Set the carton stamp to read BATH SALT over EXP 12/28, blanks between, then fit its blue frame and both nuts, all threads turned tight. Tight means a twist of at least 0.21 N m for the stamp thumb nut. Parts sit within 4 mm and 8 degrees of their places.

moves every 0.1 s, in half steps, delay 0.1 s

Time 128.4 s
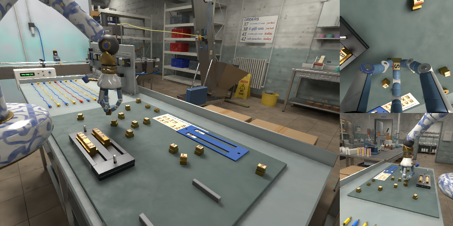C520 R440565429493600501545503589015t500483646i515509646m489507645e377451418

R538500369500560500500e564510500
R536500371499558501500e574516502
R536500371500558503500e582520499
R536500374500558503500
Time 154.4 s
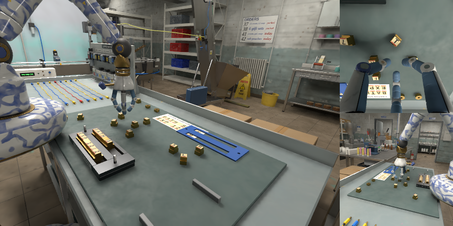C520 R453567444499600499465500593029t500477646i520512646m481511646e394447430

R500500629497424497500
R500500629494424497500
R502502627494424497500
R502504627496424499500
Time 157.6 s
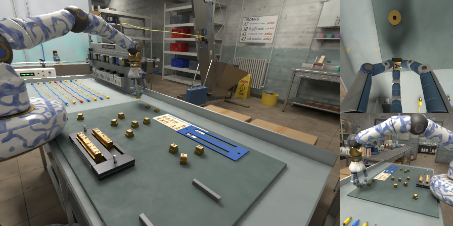C520 R455565507506600493401505491014t500485646i514510646m489506644e400473447

R501494387507570498500
R502498368507580498500
R502500363507586501500t500508496i491490494e498460473
R502500363507588501500
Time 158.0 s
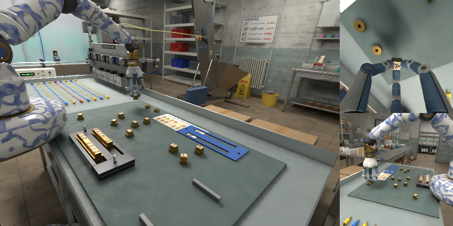C520 R456564483504600496409505542014t500484646i514510646m489506644e395457439

R504498364504586501500
R504498364504586501500
R504500364504586504500e521486481
R502500363504586504500e524492484
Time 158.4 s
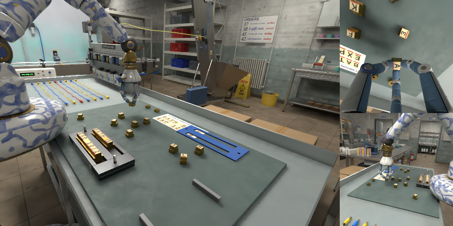C520 R457564456501600499451501587014t500484646i514510646m490506644e395448430

R502500363501586504500
R502500363501586504500i491489494m505499498
R504500364502586507500
R502500366502584507500e548512491
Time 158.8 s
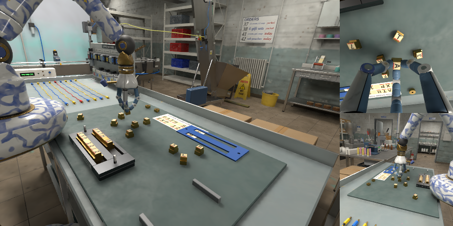C520 R458564428498600503511498599014t500484646i514509646m490506644e399443422

R502500363500584508500e551518496
R502500363499584507500e559524496
R504502364499584507500e566528495
R502502366497584509500e572534492
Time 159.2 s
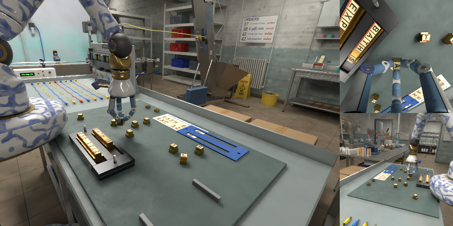C520 R459564400495600506566499575014t500484646i514509646m490506644e409443417

R501500378499578510500e572538492
R501500395497566509500
R500500425497546506500
R499502452499528504500
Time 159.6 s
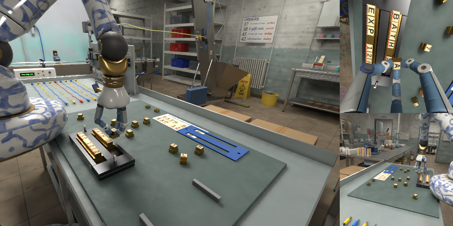C520 R460564377492599508595505532014t500484646i514509646m490506644e421447412

R498502476499514501500
hold
hold
R497500500
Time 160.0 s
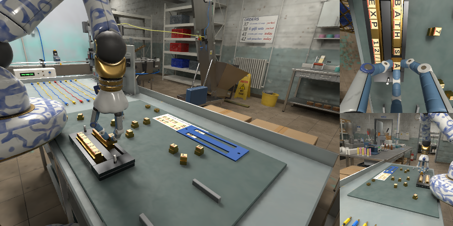C520 R460564373492599509597506522014t500484646i514509646m490506644e422448411

Ri491489494m503499499
hold
R497504497
R497512497503500497500
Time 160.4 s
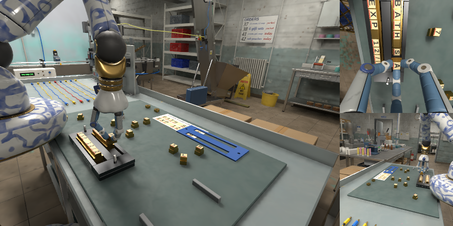C520 R460564373492599508597506523014t500484646i514509646m490506644e422448412

R497520497
R497524497
R496524499
R497522500
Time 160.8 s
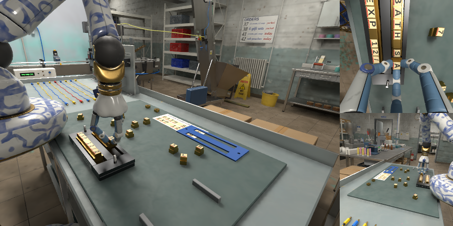C520 R460568373493599509597505523014t500484646i514509646m490506644e425449410

R497520500
R499516499e514526520
R494512500
R494506503
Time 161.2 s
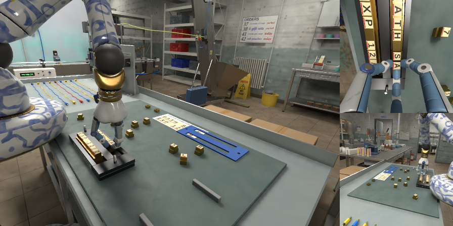C520 R460572373493599509597505523014t500484646i514509646m490506644e427452411

R493502502t500504498i495494497m501499499
Rt500500501i500500501m500500501
R499500499t500499500i501500500m499501500
R499502499t500498500i502500500m499501500
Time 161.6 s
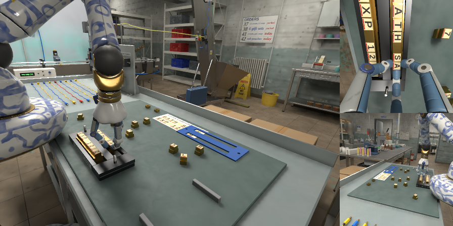C520 R459572374493599510597505523016t500483647i515510647m489506645e427451411

Rt500498499i502500499m498501499
Rt500498500i503501500m497502500
R497500497t500496500i504502500m497502500
Rt500497500m496502501
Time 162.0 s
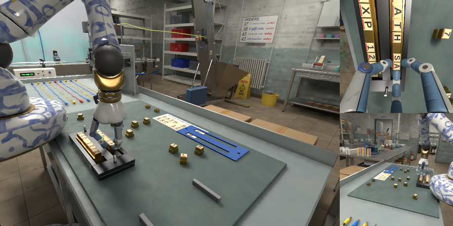C520 R459572374493599509597505523022t500480647i518511647m486508644e427451411

Ri502501500m496502501
R499494499t500499500i501500500m496502502
R499480499
R506474497500498500500m497502501
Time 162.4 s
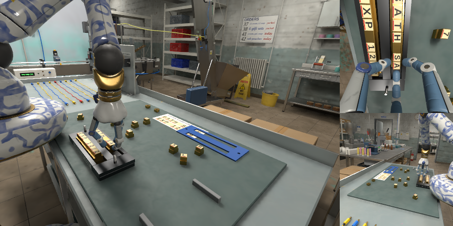C520 R459570374493599510597505523028t500477646i520512647m482510646e425450411

R520480494499492499500
R549490492499482499500
R578496489499472499500
R603500486499462499500e558558503
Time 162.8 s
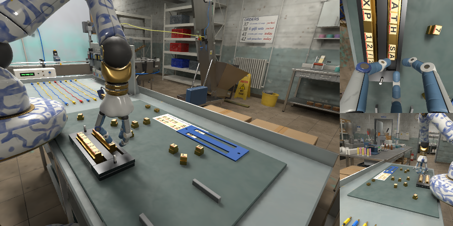C520 R469567373492599508594505534030t500477647i520512647m480512646e428452410

R621502484499456499500e568570496
R630506484499452499500e573578485
R633510484499452499500e575584472
R626512486500454497500e570584465
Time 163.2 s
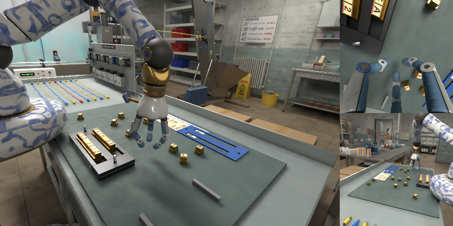C520 R495568370490599504578506563030t500477647i520512647m480512646e441464406

R612512486500458497500e565582460
R588510488501466499500e552576464
R556508491500478497500e536558474
R530506495500488497500
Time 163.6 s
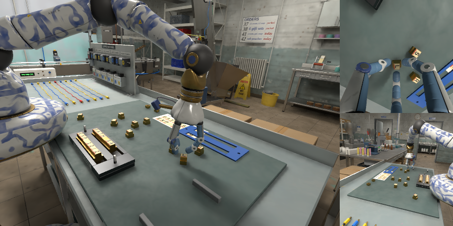C520 R514570368489599501560506580030t500477647i520512647m480512646e451476398

R510502498
hold
hold
hold
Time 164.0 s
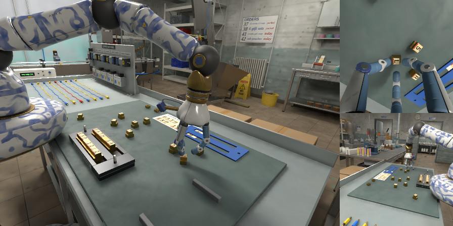C520 R516570368489599501559505581030t500477647i520512647m480512646e451477398

R499510499500502500500
R497520500
R496526499501502499500
R496526499t500503500i498498500m502499500
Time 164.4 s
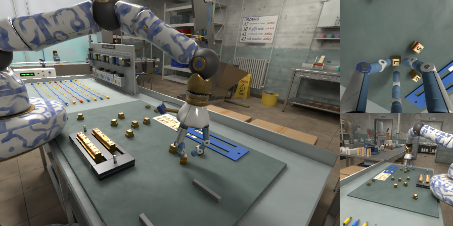C520 R516573368489599501560505580030t500477647i520512647m480512646e452478398

R497520497t500505500i496497500m504498500
R499512499t500505500
Rt500505500i496498500m504498500
R496502499t500499500i496498500m504497500
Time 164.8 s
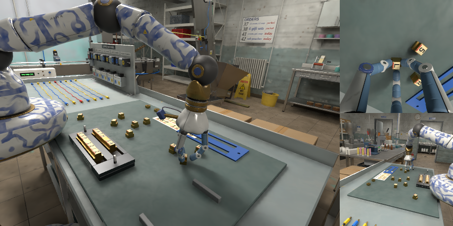C520 R516576368490599502560505580021t500482647i516509647m484510646e452480397

Rt500501500i499500500m502499500
Rt500504498i496497497m503498498
R497500497t500509497i493495496m506496496
R497484497t500507497m505497497
R496466499i494494497
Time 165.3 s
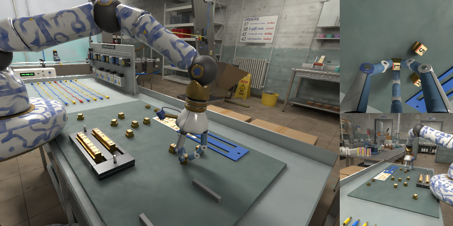C520 R516576368490599502560505580016t500483646i514510646m488507645e452479397

R484444499500504500500
R470432499500510500500i494493497e482474519
R443444501500520500500t500507497i493492496m504497498
R417472503500530500500i492492495m505497497
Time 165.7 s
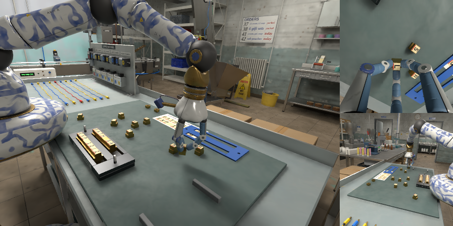C520 R512564368490600502563504577016t500484646i514510646m488507645e447469400

R391492503500538500500t500509496i491491495m506496497
R376500502500544500500m506497497e451460544
R370506502500546500500e450464543
R371508503500546503500e451468536
